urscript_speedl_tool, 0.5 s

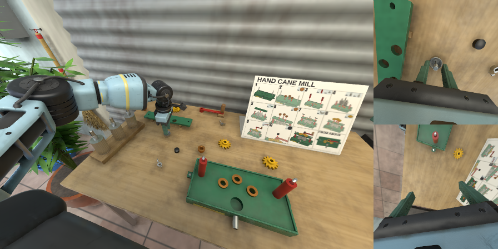R 440 167 159, 0 100 -1, -23 1 97, 110. L -100 432 455, 0 100 0, -16 0 -99, 30. Base. Head 17 41. Camera 475, 0 66 75, 100 0 0

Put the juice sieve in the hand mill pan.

speedl(in_tool([0.000, 0.000, 0.000, 0.00, 0.00, 0.00]), a=5) # right
rq_move(0) # right
speedl(in_tool([-0.001, 0.001, 0.006, 0.00, 0.01, 0.00]), a=5) # left
rq_move(254) # left
set_base([0.000, 0.000, 0.000])
set_head([0.00, 0.00])
